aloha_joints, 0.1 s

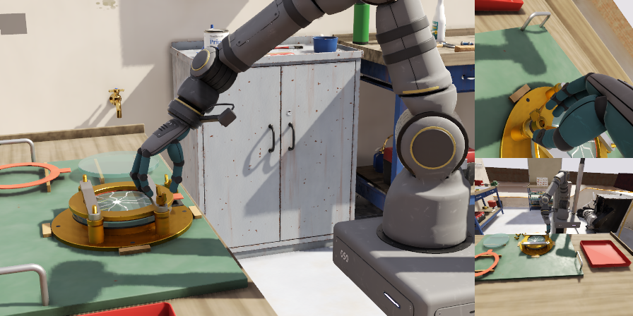R joints 28 11 -9 115 50 35 -80, 452 -184 105, 0 0 -100, 99 13 0, 30, tips 13 18 105, 18 60 105, 3 60 106. Torso joints 529. Base. Camera 636 885 476, -27 -92 -29, -96 29 -1
[0.489, 0.198, -0.150, 2.009, 0.866, 0.619, -1.403, 0.37, 0.013, 0.018, 0.105, 0.018, 0.060, 0.105, 0.003, 0.060, 0.106, 0.529, 0.000, 0.000, 0.000]

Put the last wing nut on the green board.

[0.501, 0.221, -0.137, 2.030, 0.919, 0.586, -1.461, 0.37, 0.013, 0.018, 0.105, 0.018, 0.061, 0.105, 0.003, 0.060, 0.106, 0.529, 0.000, 0.000, 0.000]
